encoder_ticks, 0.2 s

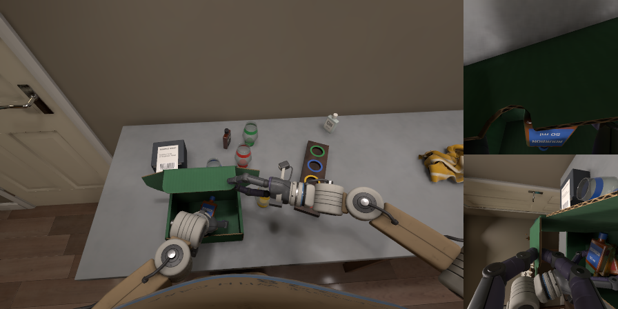R joints 11 31 -42 94 -30 13 -161, 357 -29 1075, 33 93 -16, 0 -17 -99, 0, tips 0 -10 146, 0 4 146. L joints 1 -2 -48 82 27 -60 -83, 333 53 879, 40 -11 -91, 27 96 0, 84, tips 0 50 146, 0 -50 146. Torso joints 726. Base. Head -4 54. Camera 83 -6 1586, 59 -4 -81, -7 -100 0
2174,2400,1571,3121,1711,2199,218,0,0,-10,146,0,4,146,2059,2028,1502,2978,2353,1370,1099,84,0,50,146,0,-50,146,726,0,0,2048,2003,2663

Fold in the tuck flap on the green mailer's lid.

2193,2394,1504,3044,1785,2269,93,0,0,3,140,0,-10,138,2059,2026,1510,2964,2343,1378,1102,85,0,51,146,0,-51,147,726,0,0,2048,2003,2663
